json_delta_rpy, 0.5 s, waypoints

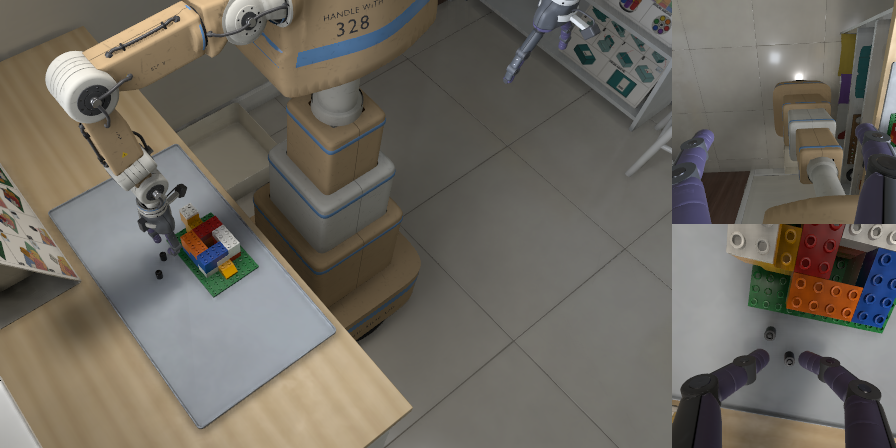R 51 -525 91, 0 1 -100, 98 19 0, 26, tips 0 -22 146, 0 21 146. L 383 142 538, 0 0 -100, 0 -100 0, 126, tips 0 75 146, 0 -74 147. Base. Camera 878 -799 1458, -39 38 -84, 62 78 6

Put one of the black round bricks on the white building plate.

{"right": {"position": {"x": 17.6, "y": -35.5, "z": -41.5}, "rotation": {"roll": -0.4, "pitch": 0.0, "yaw": 4.2}, "thumb": {"thumb_x": 0.0, "thumb_y": -0.1, "thumb_z": 0.0}, "index": {"index_x": 0.0, "index_y": 0.1, "index_z": 0.0}}, "left": {"position": {"x": 0.0, "y": 0.6, "z": 0.0}}}
